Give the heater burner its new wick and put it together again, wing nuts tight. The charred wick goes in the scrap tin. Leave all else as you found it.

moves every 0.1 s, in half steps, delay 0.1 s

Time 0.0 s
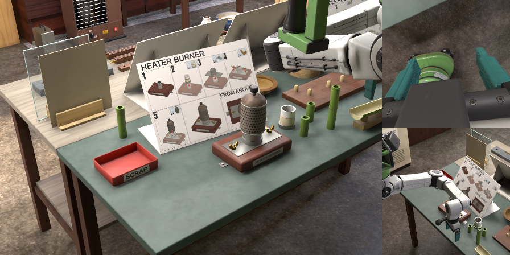C531 R635671580500600500590500543094e557626558

hold
B503502504
B510508515
R497500501 B518516528
B523521537
B526523541
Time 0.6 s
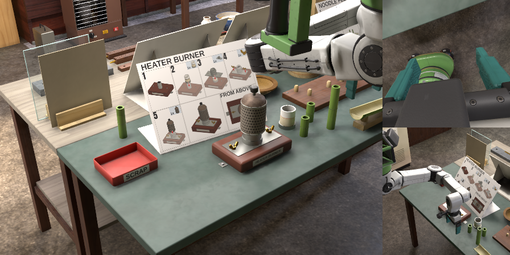C531 R617671583500600500587500549094e544626557

B525523539
B520519532
B513511521
hold
hold
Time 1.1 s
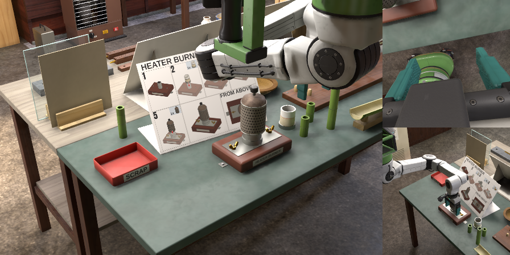C531 R585671584500600500581500558094e512626549

hold
hold
hold
hold
R479492497500500500460e480476491
R454482497500500500460e460458478
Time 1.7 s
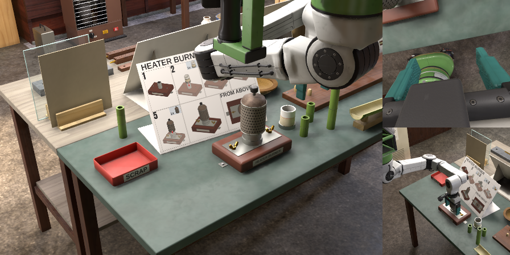C531 R585671584500600500581500558094e512626549

R427470497500500500460e445460459
R410464494e441468445
R401460494500498500500e433458434
R404462493500498500460e442442439
R424470493500500500463e459456450
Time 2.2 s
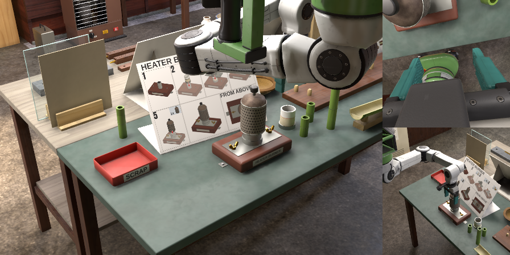C531 R565663583500600500581500559079e497615537

R448480495e473478462
R474490497
R491496500
hold
hold
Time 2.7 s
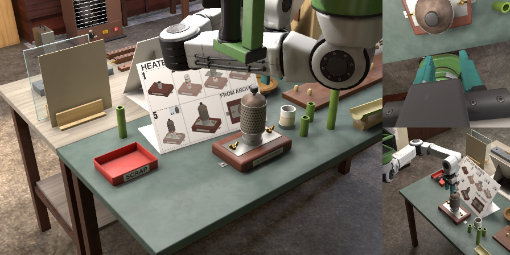C531 R553658582500600500581499559042e491609529

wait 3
R497500501
hold
R500500500
hold
hold
R483506514
R466518529
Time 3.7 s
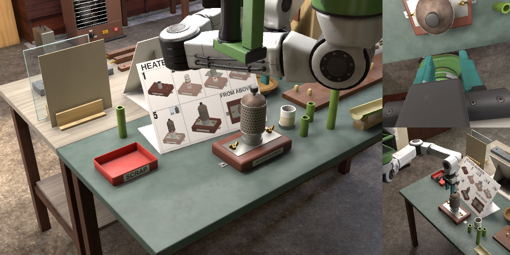C531 R553658582500600500581500559042e491609529

R455536541
R454550543
R468552530
R483544514499500502473
R495526504e502506501
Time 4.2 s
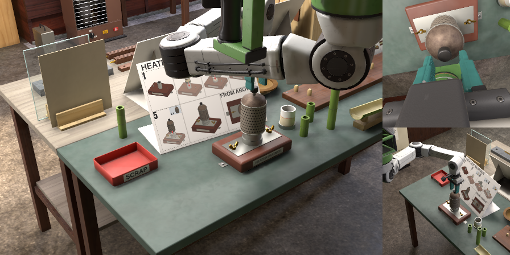C531 R543668592500600500581500559042e491614527

R499510502
hold
hold
hold
hold
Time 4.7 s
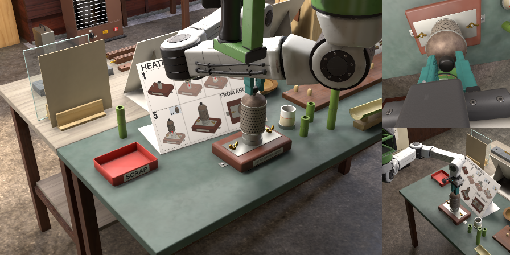C531 R542672592500600500581500559027e491615528

hold
hold
R501480498
R501462498
R500450500
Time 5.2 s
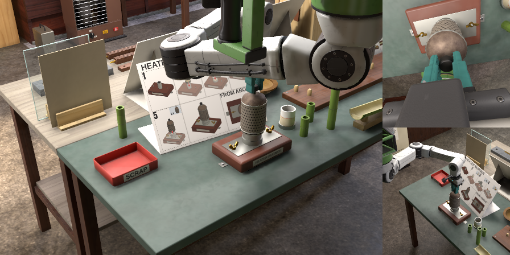C531 R542669592500600500581501559023e491614528

R499446497
R488450484
R476462469e478478465
R458482448e469488440
R446496432e464500416
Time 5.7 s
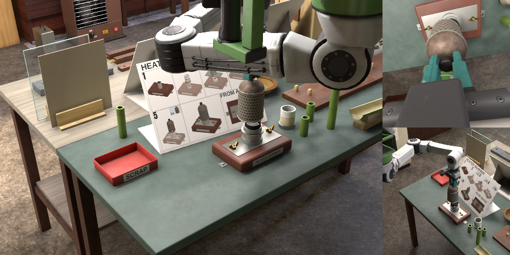C531 R539658587500600500581500559023e488608525

R438510421e465512401
R438518418e471514398
R436524417500498500500e476514389
R435526419e485516389
R437528420e492516389
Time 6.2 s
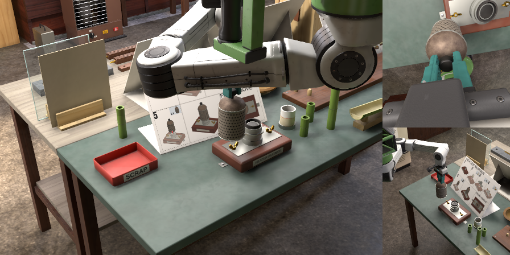C531 R522662566500600500580500559023e480611499

R438530421e500516391
R437532420e506510389
R437534420e513508393
R438534421e520510397
R438534421e526510398
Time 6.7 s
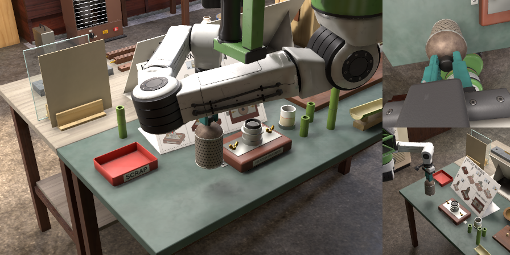C531 R505672545500600500580500559023e480615469

R438534421e531510405
R438534421e533506413
R438536421e536504422
R438536421e537502427
R441534425e538506434
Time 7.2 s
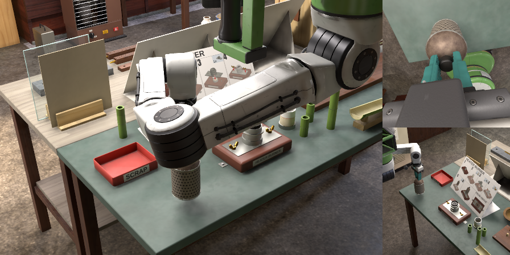C531 R488682524500600500581500559023e489617443

R445532429e534504446
R457524445e526502462
R470514463e517502477
R487506482e507500490
R497502494e502498496
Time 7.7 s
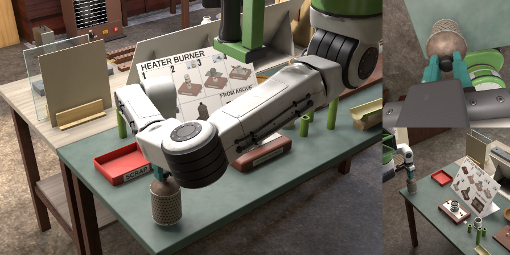C531 R477689510500600500581500559023e497618430

hold
hold
R500510500
R500520500
R502520501
R500514500500500500515
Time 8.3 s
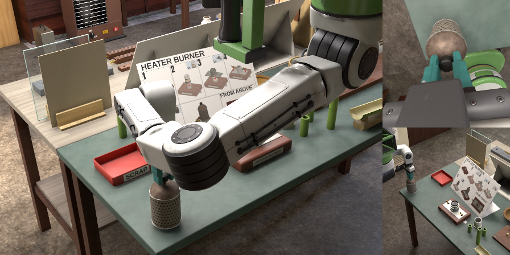C531 R476691509500600500580500559023e497620430

R501508498
R501502498
hold
hold
hold
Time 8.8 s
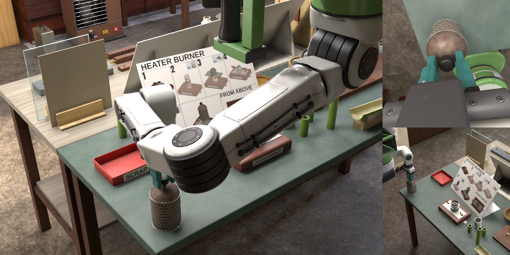C531 R476694509500600500581500559035e498621430

hold
hold
R503478504500500500462
R505456507
R512444520
R519446536
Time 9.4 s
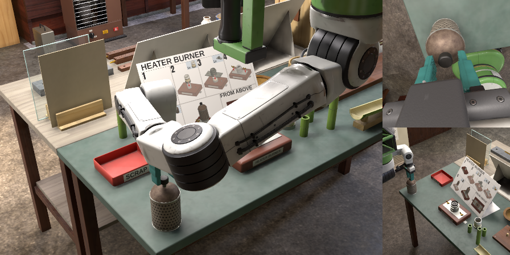C531 R477689510500600500580500559038e497619430

R531454556e467478544
R543468571e460484560
R552484585
R555498591
R555508596
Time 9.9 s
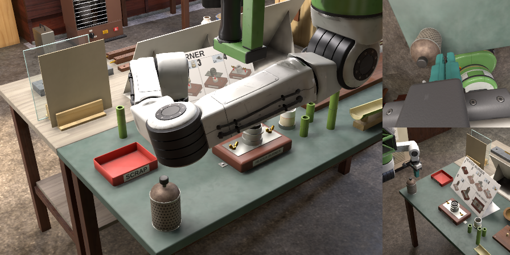C531 R485679523500600500580500559005e489615443

R555516596
R556522594e478522607
R557526592e486522606
R555530591e493524605
R555534591e502528606
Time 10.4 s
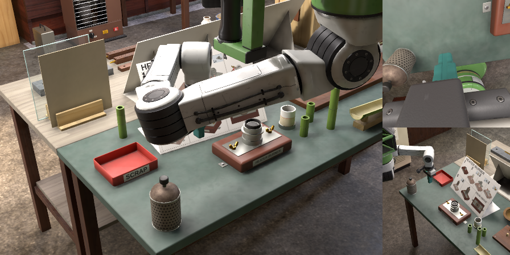C531 R501684551500600500580500559000e482621471

R553540590e510530603
R552544588e516530600
R548552583
R543556576
R533560557
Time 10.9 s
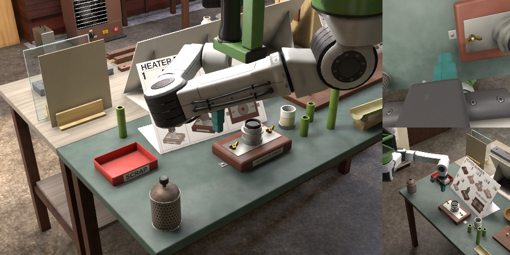C531 R515695575500600499580500559000e485629498

R520560534
R510552515
R502542505e509516505
R500528500
R498516499
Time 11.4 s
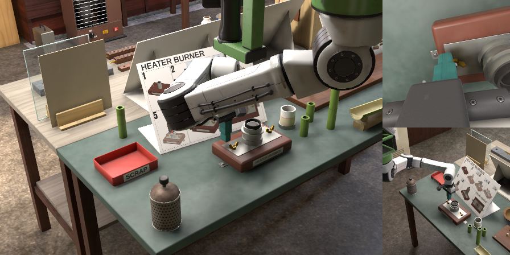C531 R520710583500600500580500559000e490637507

hold
hold
hold
hold
R509500475
R519500453
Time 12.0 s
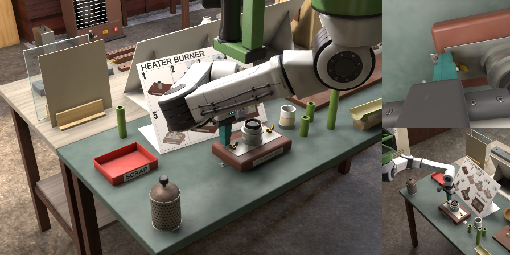C531 R520712583500600500580500559000e491638507

R531498451
R545500463
R554500497e507504520
R551500528
R529498548
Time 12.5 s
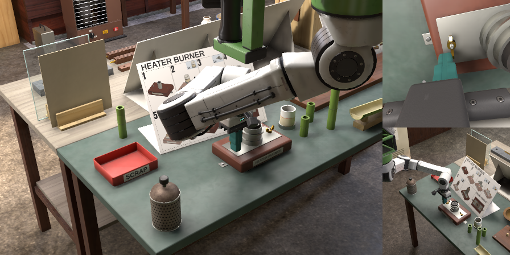C531 R529712575499600500580500560000e490640503

R498498554
R471498548
R457498538
R448500504
R449500472e481490460
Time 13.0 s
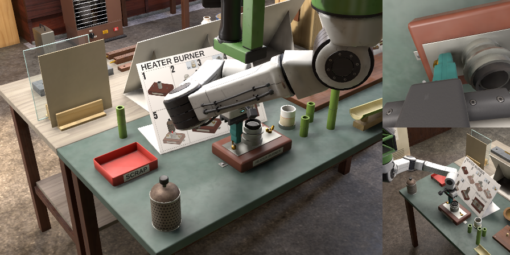C531 R527712586500600500580500559000e493640512

R469500451
R500498445
R529500450
R545500463
R554500497
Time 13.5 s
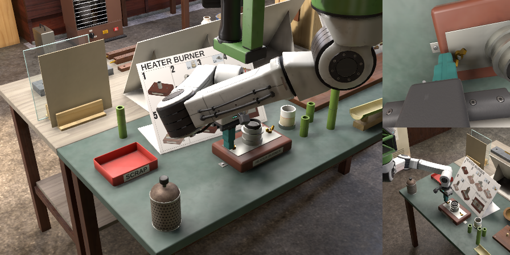C531 R523712576500600500580500559000e490639501

R551498528e515506547
R531500549e515498556
R500500555
R471498548
R456498535
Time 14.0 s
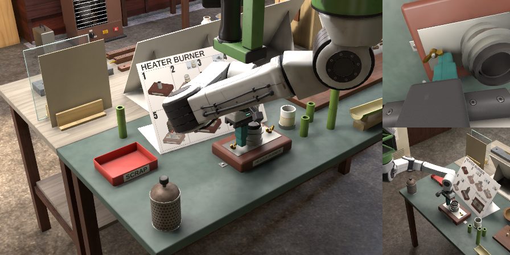C531 R532712582500600500580501559000e493640510

R446498503
R448500474
R469500453
R500500445e486498454
R529498450e492500468
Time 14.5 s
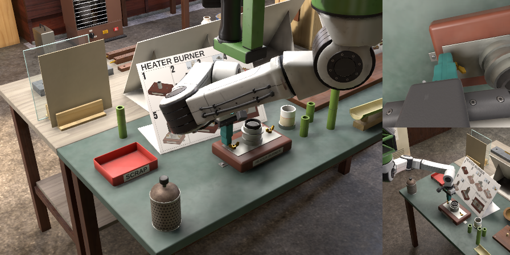C531 R521712581500600500580500559000e491639505

R545500463
R554500497
R552500526
R531498547
R500498555
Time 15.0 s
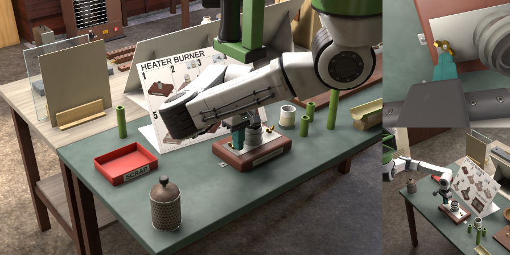C531 R531712577499600500580500560000e492641505

R471498550e504488534
R455500537e498486517
R447498505e490488485
R449498472e484492459
R469498451
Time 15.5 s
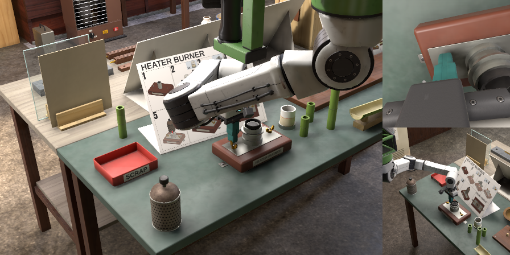C531 R525712586500600500581500559000e493639511

R500500445
R529500452
R545500463
R555498496
R554500527e515506547
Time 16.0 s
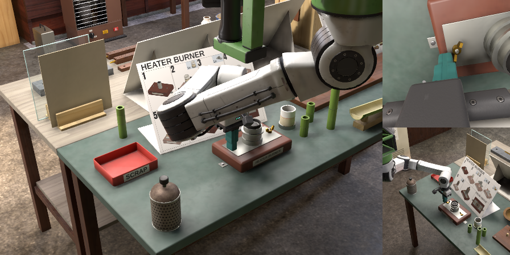C531 R526712574500600500580500559000e490641501

R531500547
R498500554
R471498550
R455498537
R448498504
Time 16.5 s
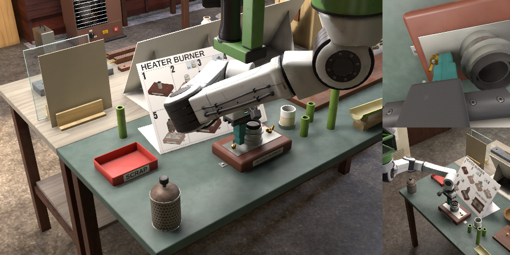C531 R530712585500600500580500559000e494641511

R449500472e481490460
R469500453
R500500445
R529498450
R544498465
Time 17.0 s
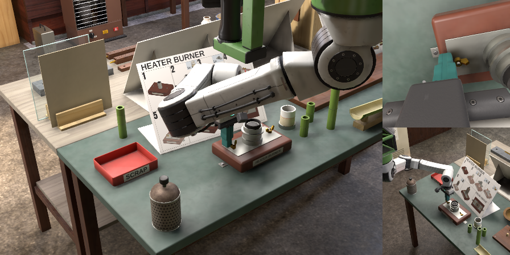C531 R522712578500600500580500559000e490640503

R554500497
R552500526e515506544
R529500534
R502498526
R489500496
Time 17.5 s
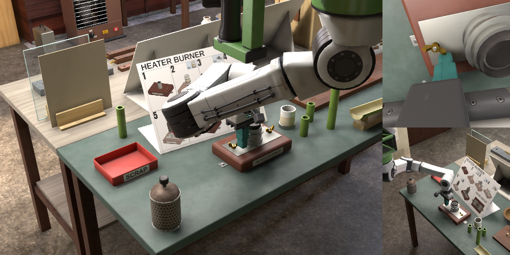C531 R533712579500600500580500559000e493642507

R485500469500500500540
R488500471500500500540
R496500491500500500540
R500500500500500500540
R500498500500500500536
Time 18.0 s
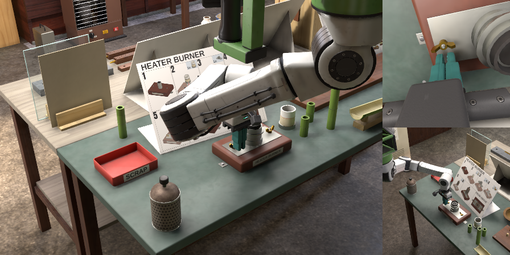C531 R530712576500600500581500559010e492642503

hold
hold
hold
hold
hold
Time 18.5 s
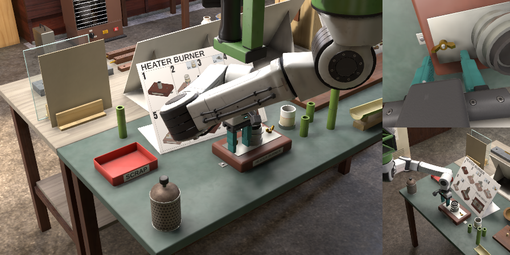C531 R530712576500600500581500559046e492642503

R493500510500496500500
R488502518500492500500
R486502522500490500500
R488500518500492500480
R490498510500494500500
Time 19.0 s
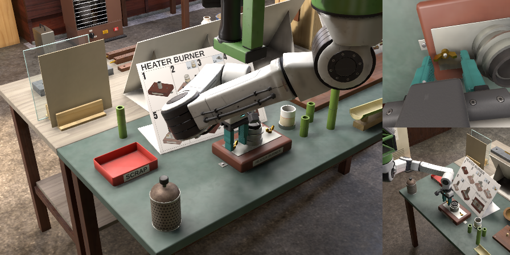C531 R528712579500600500578500563046e492642505

R494498506
hold
hold
hold
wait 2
R500482500
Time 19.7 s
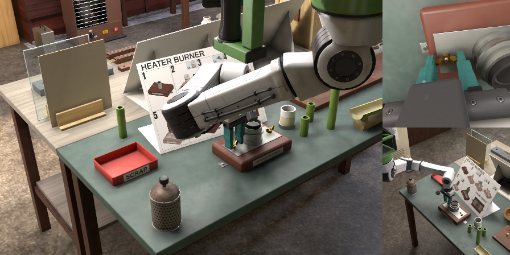C531 R527712580500600500576500565034e493642506

R500464500e489480503
R505456496e487476502
R513460489e490482497
R527476471500502500500e493494487
R544496453500506500500
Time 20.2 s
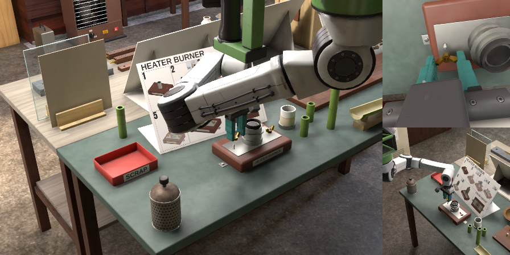C531 R528704579500600500576500565034e490638506

R558520440498508499500
R560538435498506499500
R555554441500506500500
R546562452e514532478
R530556471500504500500
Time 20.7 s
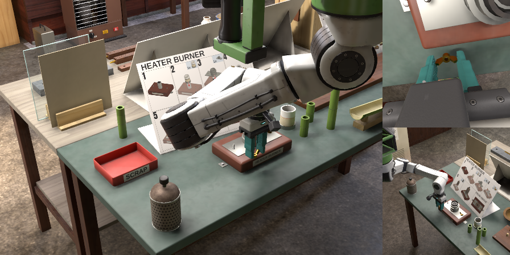C531 R543712563500600500580500560034e492644498

R512542486
R505522496
hold
R500500500
hold
R500500500
R500510500
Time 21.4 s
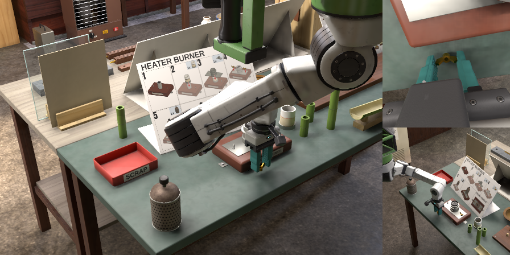C531 R545720561500600500580500559034e494648497

R500520500
R500520500
R500512500500500500515
R500506500
hold
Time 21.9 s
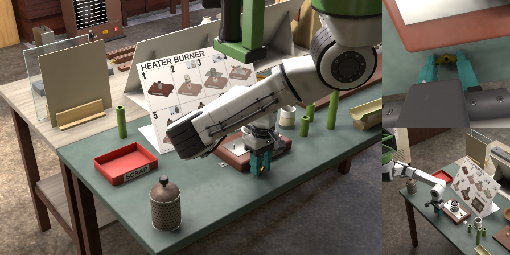C531 R545723561500600500581500559034e495650496

hold
hold
hold
hold
hold
R504478502500500500460
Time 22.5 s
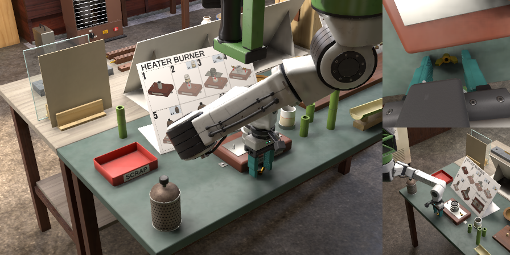C531 R545724561500600500581500559049e495650496

R506456506500500500460
R511434517500500500460
R519422533e495474547
R524420552e499470568
R525426566500500500460e509472580
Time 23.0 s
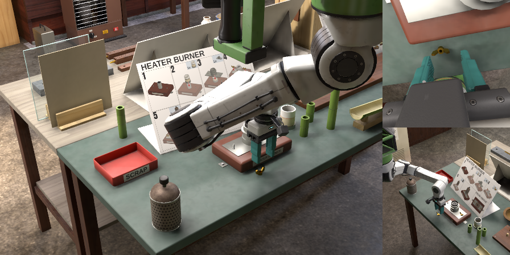C531 R548711564500600500580500559043e494646502

R524434577500500500466e515474586
R519442586e519472586
R514456592e526472582
R507468595e529472577
R499488590e529480564
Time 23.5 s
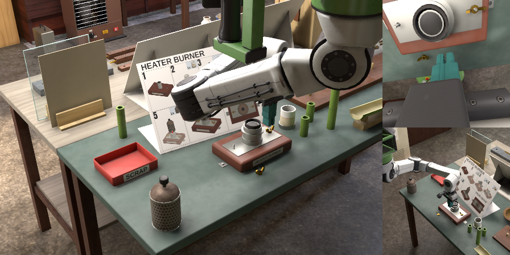C531 R553694585500600500580500559000e498639524

R491508579e528490549
R489534562e526502532
R489552544e523514520
R491562525e519522508
R494562511e514526499
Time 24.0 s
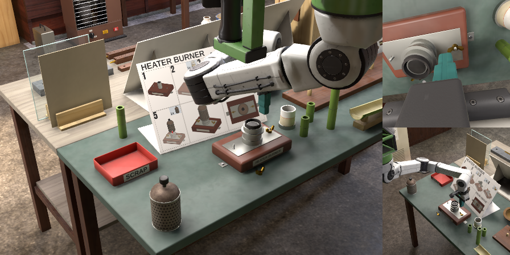C531 R552699605500600499580500559000e506637536

R498552504e512522495
R500542500
R500528500
R500516500
hold
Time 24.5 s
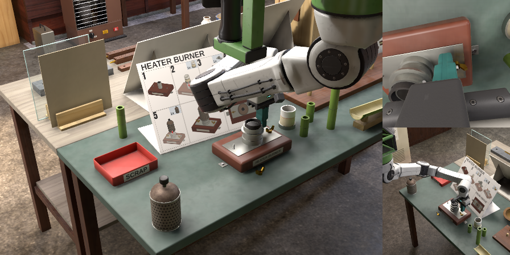C531 R551711606500600500580500559000e509642536

hold
hold
hold
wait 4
R507498474
R517498452
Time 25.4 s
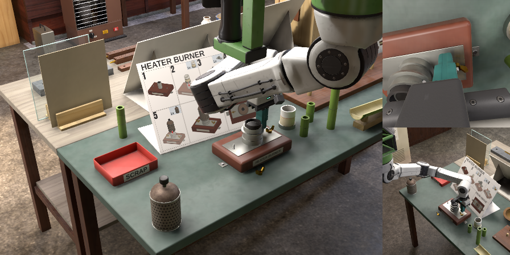C531 R551712606500600500580500559000e509642536

R531500451
R547500464498500499500e502508496
R554500497
R552500526
R530500546
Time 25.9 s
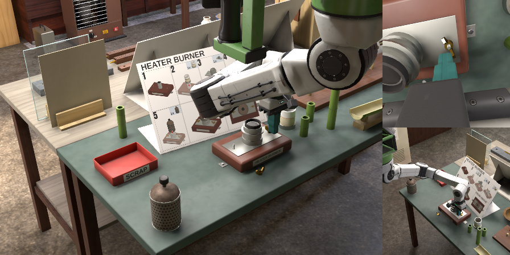C531 R560712598500600500580500560000e509645533

R498498554
R471498550
R455498537
R446500503e477490483
R449500472e463496464
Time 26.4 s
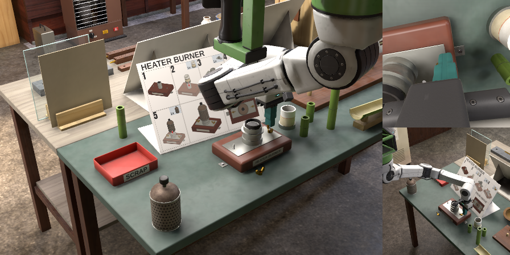C531 R557712610500600499580500560000e514643541

R469500453
R500500445
R529498450
R546500461
R553500495
